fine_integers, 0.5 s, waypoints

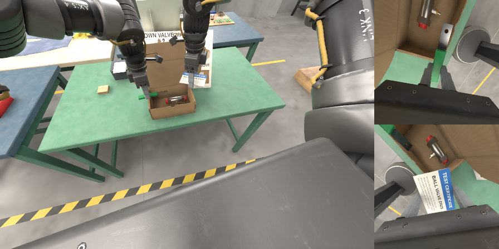R 552 -195 207, 0 0 -100, 85 -53 0, 74. L 575 12 157, -7 1 -100, -100 0 7, 21. Base. Camera 117 -24 556, 52 -17 -84, -31 -95 0
55168,-19488,20693,27471,15236,20,7390,57503,1226,15738,21864,-21869,-872,2077,0,0,0

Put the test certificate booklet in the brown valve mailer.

55257,-19181,20693,27444,15242,1,7290,57488,1461,15722,21856,-21857,-837,0,-190,9,-795
